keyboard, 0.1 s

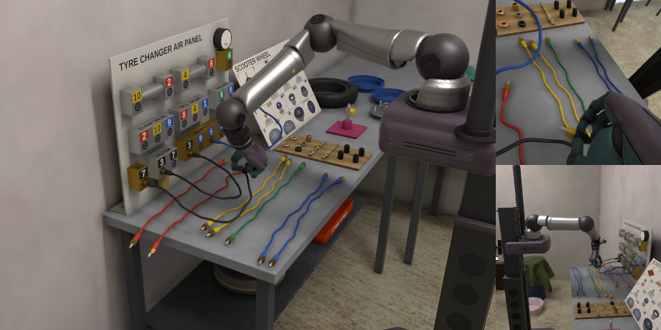R -8 721 1391, -35 90 27, 93 30 22, 1, tips 18 35 106, 18 57 108, 6 45 63, -10 42 56, -22 42 50. Base. Camera 1616, 0 45 89, 100 -1 0

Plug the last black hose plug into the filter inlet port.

> a14 r2 w1 q4 x1
